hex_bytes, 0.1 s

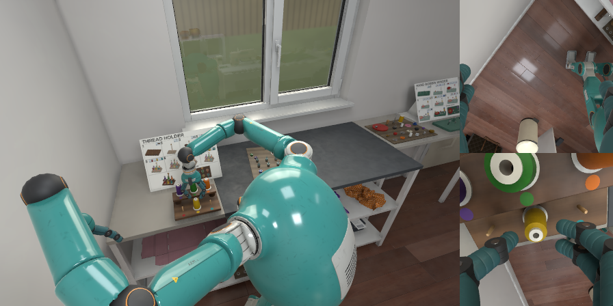R -214 788 820, 3 100 -2, 100 -3 8, 38, tips 0 -27 146, 12 28 147, -12 28 147. L -383 533 340, 0 100 0, 60 0 80, 126, tips 0 75 145, 12 -74 147, -12 -74 147. Base. Camera 892, -3 56 83, 100 6 0

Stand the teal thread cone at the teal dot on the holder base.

8938CD7378027FC885A4A800800800800800800800800800800800800800800800000800800800800800800800800800800800800
